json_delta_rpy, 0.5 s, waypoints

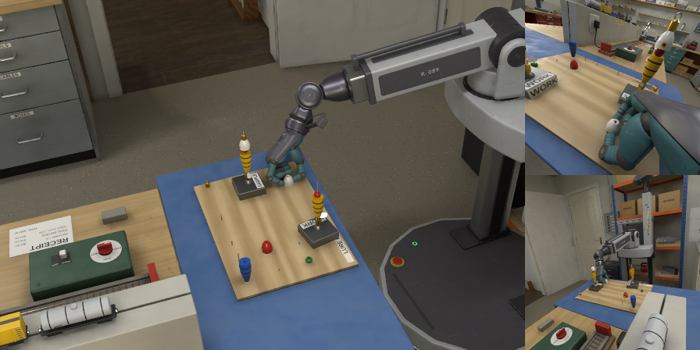R 635 -1 7, -3 41 -91, 100 6 0, 6, tips 17 29 104, 18 65 105, 6 36 86, -9 32 79, -18 32 70. Base. Camera 1094 1246 1126, -23 -74 -63, -93 35 -7

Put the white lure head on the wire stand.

{"arm": {"position": {"x": 0.4, "y": 0.3, "z": 16.8}, "rotation": {"roll": 0.0, "pitch": 0.1, "yaw": -0.3}, "grip": 0.00, "thumb": {"thumb_x": 0.0, "thumb_y": 2.5, "thumb_z": -2.1}, "index": {"index_x": 1.0, "index_y": -5.0, "index_z": -3.0}, "middle": {"middle_x": 0.1, "middle_y": -2.6, "middle_z": -5.9}, "ring": {"ring_x": 0.1, "ring_y": -1.7, "ring_z": -5.7}, "little": {"little_x": 1.9, "little_y": -1.2, "little_z": -5.4}}}
